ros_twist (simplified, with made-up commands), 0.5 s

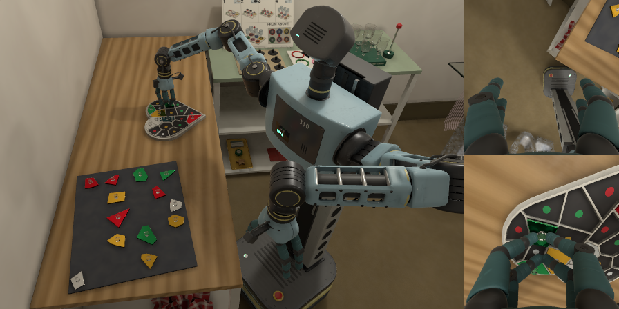R 207 -693 45, 7 0 -100, 2 100 0, 9, tips 19 -12 130, 19 13 130, -19 6 128, -19 -5 128. L 406 245 285, 0 0 -100, 0 -100 0, 112, tips 19 66 131, 19 -66 131, -19 -66 131, -19 66 131. Base. Camera 754 519 995, -44 -56 -70, -81 58 4

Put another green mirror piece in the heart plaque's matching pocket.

right_twist: {linear: {x: 0.000, y: -0.001, z: -0.013}, angular: {x: 0.00, y: 0.00, z: 0.00}}
right_gripper: {position: 0.000}
right_thumb: {thumb_x: 0.000, thumb_y: -0.006, thumb_z: 0.003}
right_index: {index_x: 0.000, index_y: 0.009, index_z: 0.005}
right_middle: {middle_x: 0.000, middle_y: 0.005, middle_z: 0.003}
right_ring: {ring_x: 0.000, ring_y: -0.006, ring_z: 0.003}
left_twist: {linear: {x: 0.000, y: 0.000, z: 0.000}, angular: {x: 0.00, y: 0.00, z: 0.00}}
left_gripper: {position: 0.112}
left_thumb: {thumb_x: 0.000, thumb_y: 0.000, thumb_z: 0.000}
left_index: {index_x: 0.000, index_y: 0.000, index_z: 0.000}
left_middle: {middle_x: 0.000, middle_y: 0.000, middle_z: 0.000}
left_ring: {ring_x: 0.000, ring_y: 0.000, ring_z: 0.000}
cmd_vel: {linear: {x: 0.000, y: 0.000}, angular: {z: 0.000}}
